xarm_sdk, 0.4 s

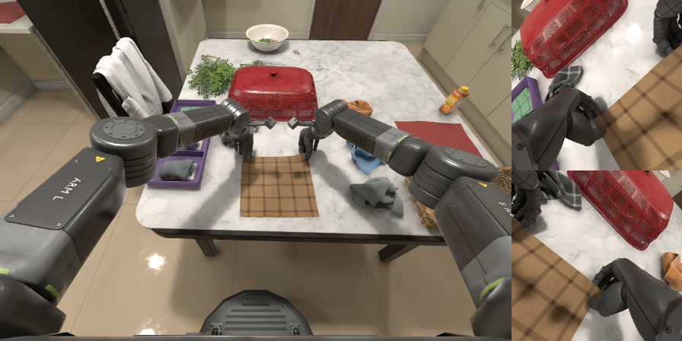R 607 -177 24, -29 1 -96, 95 13 -28, 20, tips 15 29 124, 21 64 125, 4 64 125, -13 65 122, -27 67 109. L 608 30 23, -29 -1 -96, -95 13 29, 20, tips 15 -29 125, 21 -64 125, 4 -64 125, -12 -64 121, -28 -66 109. Base. Head 0 52. Camera 80 -1 642, 60 0 -80, 0 -100 0
right.set_servo_cartesian([606.5, -176.7, 23.6, -163.5, -2.9, 96.7])
right.set_gripper_position(177)
right.move_thumb(15.2, 29.2, 124.5)
right.move_index(21.1, 64.2, 125.1)
right.move_middle(4.1, 64.2, 125.2)
right.move_ring(-12.7, 64.9, 121.7)
right.move_little(-27.4, 66.7, 109.5)
left.set_servo_cartesian([607.6, 30.3, 23.1, 163.2, -2.7, -97.1])
left.set_gripper_position(179)
left.move_thumb(14.6, -29.1, 124.5)
left.move_index(21.3, -64.5, 125.3)
left.move_middle(4.1, -64.2, 124.7)
left.move_ring(-12.4, -64.4, 121.2)
left.move_little(-28.1, -66.4, 109.5)
base.move(0.0, 0.0, 0.0)
head.move(0.0, 51.9)

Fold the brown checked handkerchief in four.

right.set_servo_cartesian([623.8, -176.8, 25.5, -170.0, -3.0, 97.0])
right.set_gripper_position(180)
right.move_thumb(15.4, 29.0, 124.5)
right.move_index(21.1, 64.7, 125.3)
right.move_middle(4.1, 65.2, 125.2)
right.move_ring(-12.7, 65.0, 121.7)
right.move_little(-27.4, 67.7, 109.5)
left.set_servo_cartesian([625.5, 31.2, 25.1, 169.9, -2.7, -97.4])
left.set_gripper_position(184)
left.move_thumb(14.5, -29.2, 124.1)
left.move_index(21.3, -64.8, 125.1)
left.move_middle(4.1, -65.3, 125.0)
left.move_ring(-12.4, -65.4, 121.2)
left.move_little(-27.0, -67.4, 109.4)
base.move(0.1, 0.1, 0.0)
head.move(-0.1, 51.8)
